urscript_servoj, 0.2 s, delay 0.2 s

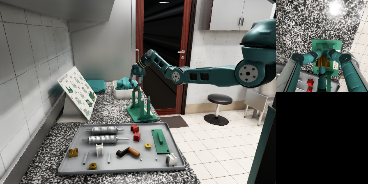R joints 48 70 44 32 -76 139, 582 -444 1002, 16 -3 -99, -99 7 -16, 21, tips 0 -11 152, 10 6 153, -30 17 154. Torso joints 592. Base. Camera 417 651 1358, 13 -93 -33, -99 -14 1
servoj([0.8300, 1.2263, 0.7676, 0.5566, -1.3288, 2.4269])
rq_move(219)
set_thumb([0.000, -0.011, 0.152])
set_index([0.010, 0.006, 0.153])
set_middle([-0.030, 0.017, 0.154])
set_torso([0.592])
set_base([0.000, 0.000, 0.0000])

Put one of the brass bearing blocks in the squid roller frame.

servoj([0.8301, 1.1870, 0.7616, 0.5632, -1.2902, 2.4013])
rq_move(244)
set_thumb([0.000, -0.008, 0.151])
set_index([0.008, 0.005, 0.151])
set_middle([-0.009, 0.006, 0.146])
